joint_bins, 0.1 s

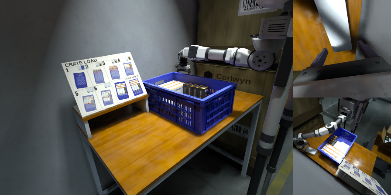R joints -9 93 104 54 79 82 -144, 883 -195 904, 0 1 -100, 98 19 0, 96. Torso joints 683. Base. Camera -34 888 1327, 75 -54 -39, -61 -79 -9

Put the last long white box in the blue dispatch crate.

128 128 128 128 128 128 128 222 128 128 128 128
